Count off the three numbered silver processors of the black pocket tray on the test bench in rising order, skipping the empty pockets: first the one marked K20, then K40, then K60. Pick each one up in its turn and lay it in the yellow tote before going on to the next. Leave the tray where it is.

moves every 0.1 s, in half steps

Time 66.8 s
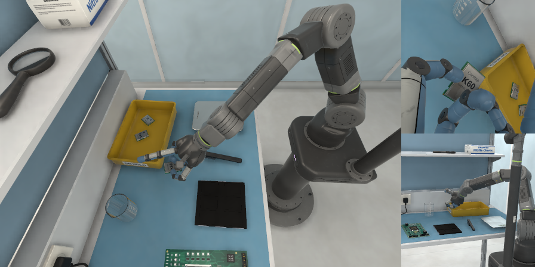C555 R466647321430569479473501596029t500481633i615500629m500526632r520500594e581574385

R396504583500466508500
R396506582501466506500
R394508584501466504500
R396508582501466504500
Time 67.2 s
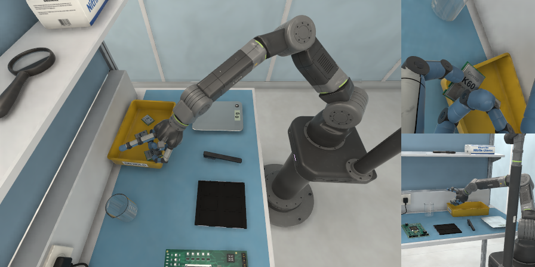C555 R448647335434567466454500589029t500481633i615500629m500526632r520500594e568589402

R400508581498468502500
R409510575498470502500
R424510562498474502500
R440510546500480502500
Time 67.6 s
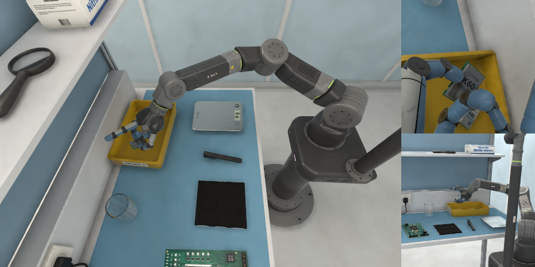C555 R433649347440566455440500580029t500480633i615500629m500526632r520500594e557612408

R459506532500486502500
R473504519500490502500
R486502511
hold
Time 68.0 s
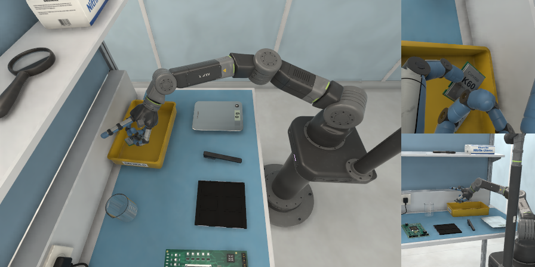C555 R429650350443566451435500576029t500481633i615500629m500526632r520500594e552619405

R498498500
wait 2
R500508500500500498500
R500518500501500496500
R500538500505500493500
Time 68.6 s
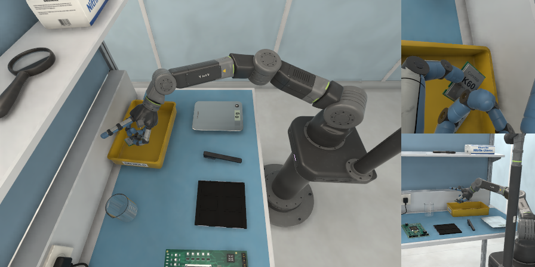C555 R428651350443566451435500576029t500481633i615500629m500526632r520500594e552619405

R500554498508502490500
R500568500512502487500
R500570498511500486500
R500562498
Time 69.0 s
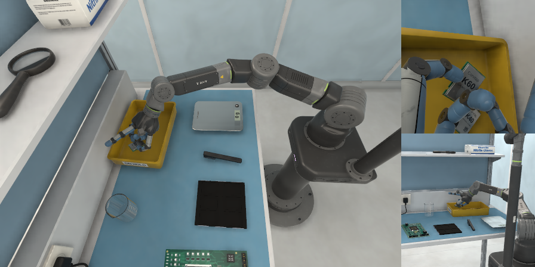C555 R429661350447572456436500576029t500480633i615500629m500526632r520500594e550622402

R500552500505500493500
R500540500
R500532500504500497500
R500524500
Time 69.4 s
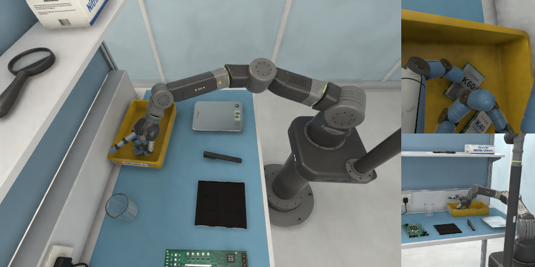C555 R429669350450575457435500576029t500481633i615500629m500526632r520500594e549625400

R500520500
R500514500
R500510500
hold
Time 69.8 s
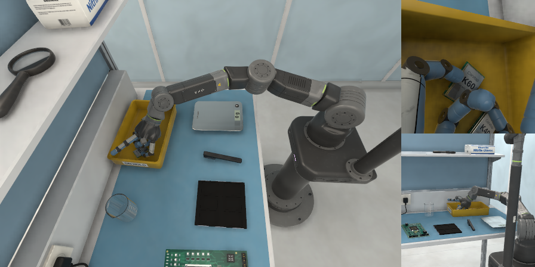C555 R429672350450576458435500576029t500481633i615500629m500526632r520500594e548626400

hold
hold
Rt500498500m500501499
Rm500503501
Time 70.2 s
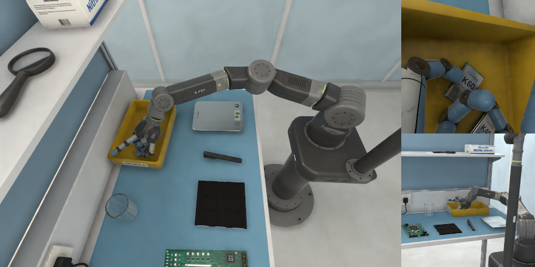C555 R429672350450576458435500576030t500480633i615500629m500526632r520500594e548626400

Rt500498500
Rt500498500m500501501
Rt500498500m500499501
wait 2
Rt500499501m500499501
hold
Rt500499501m500499500
Rt500499502m500499501
hold
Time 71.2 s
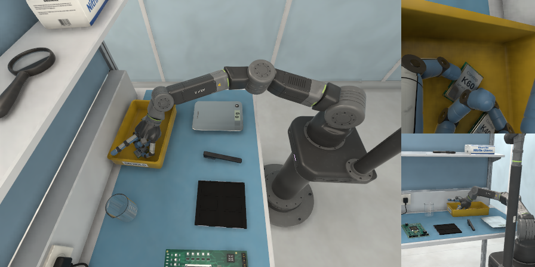C555 R429672350450576458435500576034t500476636i615500629m500526635r520500594e548626400

Rt500499502m500499501
Rt500499502
R500496500t500499502m500499500
R500488500t500499502m500499500
R500474500498500500500
R500460500498500502500t500499500m500499501
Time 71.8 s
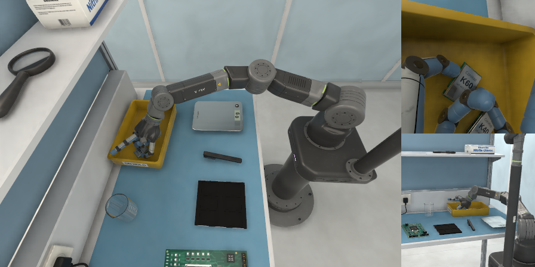C555 R429670350450576457435500576035t500474638i615500629m500525635r520500594e548626400

R500442500495500505500t500498500m500499500
R500426502492502510500m500499500
R507408503489502514500t500499500m500499501
R517394505489504514500m500499501
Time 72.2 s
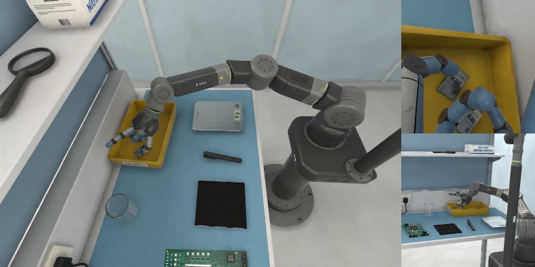C555 R429659350446571455436500577036t500472638i615500629m500524635r520500594e550622403

R533390504490504512500e543438545
R548392505493508507500t500501500
R554406504496508503500m500500501
R552422504498508500500t500501499
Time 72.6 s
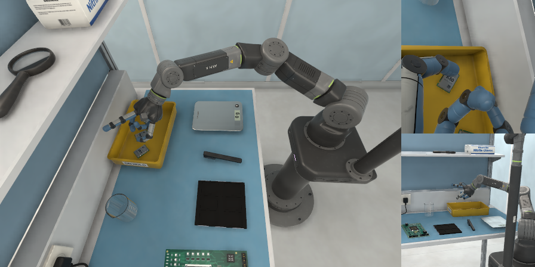C555 R435640351441566454439500579034t500473638i615500629m500523636r520500594e558610410

R537446503500506500500
R525464503t500501499m500501501
R513482502
R506492501t500501500
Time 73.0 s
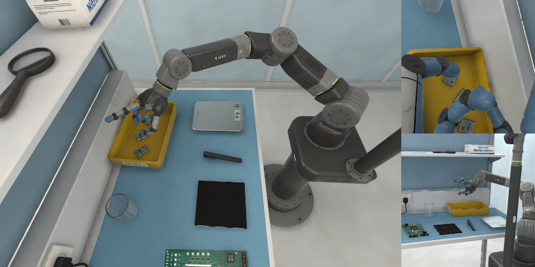C555 R441633352439566456441500581034t500474637i615500629m500524637r520500594e563604412

Rt500500501m500501501
Rt500499502
hold
R502500500t500499498m500504495r488500527
R508498500500502500500t500492496m500509497r430500558
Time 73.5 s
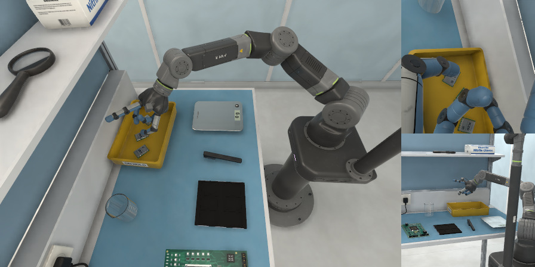C555 R441632351439566456441500581037t500473638i615500629m500526636r517500608e563604413

R521494502500504500500t500489501m500515504r372500536
R544488506500508500500t500485509m500515510r380500509
R569486507500512500500t500484509m500516509
R595480508500516500500t500481506m500519506r473500482
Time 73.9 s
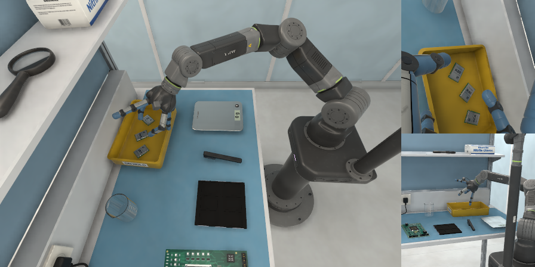C555 R449630352437566459445500584073t500455645i615500629m500545645r395500637e569599416

R610478509500518500500t500480502m500520503r489500491
R618476510500518498500t500480501m500520501r493500494
R614480510500518498500t500481500m500519500r494500495e620418499
R598482509500516498500t500483500m500519500
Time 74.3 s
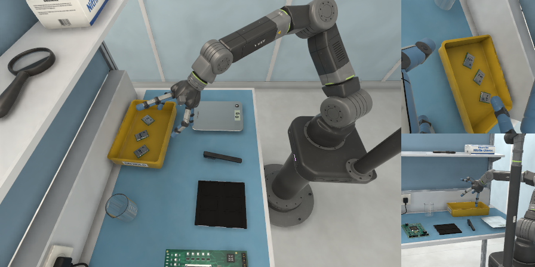C555 R468626355433566466455500589123t500430647i615500629m500569647r388500632e589585420

R579486507500514500500t500482500m500519500r496500496
R554492504t500489500m500514499r498500498
R535494501500506500500t500494500r498500498
R516498501t500496499r497500497
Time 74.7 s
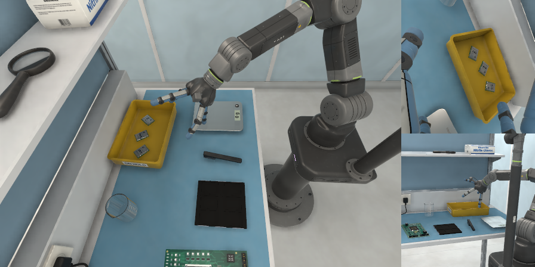C555 R478625356431565470460500592150t500416647i615500629m500585646r388500631e601578418

hold
R502500500t500499500
hold
hold
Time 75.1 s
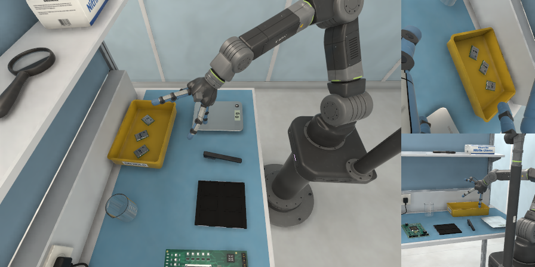C555 R478625356431566470461500592150t500414647i615500629m500586646r388500631e602577417

hold
hold
hold
hold
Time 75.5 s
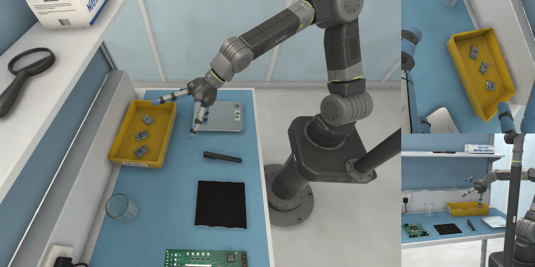C555 R478625356431566470460500592150t500414647i615500629m500586646r388500631e602577417

done
